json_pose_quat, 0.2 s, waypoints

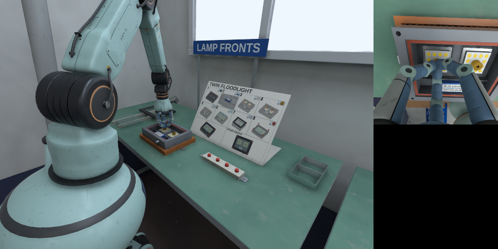R 349 295 63, 2 1 -100, -40 -92 -2, 0, tips 0 -5 147, 7 2 145, -2 4 145. Base. Camera -64 -452 450, 55 73 -41, 80 -60 -1
{"arm": {"position": [0.349, 0.295, 0.063], "rotation": [0.008, -0.979, 0.203, -0.006], "gripper": 0.000, "thumb": [0.000, -0.005, 0.147], "index": [0.007, 0.002, 0.145], "middle": [-0.002, 0.004, 0.145]}, "base": [0.000, 0.000, 0.000]}

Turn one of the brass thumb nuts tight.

{"arm": {"position": [0.348, 0.293, 0.061], "rotation": [0.004, -0.979, 0.204, -0.002], "gripper": 0.036, "thumb": [0.000, 0.021, 0.129], "index": [-0.023, -0.013, 0.121], "middle": [0.025, -0.015, 0.120]}}
